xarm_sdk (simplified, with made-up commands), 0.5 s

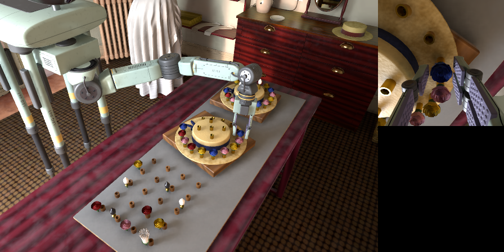R 831 247 896, 6 -16 -99, 93 36 0, 36. Base. Camera 1152 -604 1639, -44 64 -63, 82 57 1
arm.set_servo_cartesian([830.9, 246.6, 896.4, 179.9, 9.7, 110.9])
arm.set_gripper_position(255)
base.move(0.0, 0.0, 0.0)

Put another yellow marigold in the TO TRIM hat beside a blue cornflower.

arm.set_servo_cartesian([830.2, 245.6, 910.3, 179.9, 9.7, 110.9])
arm.set_gripper_position(277)
base.move(-0.1, -0.1, 0.0)
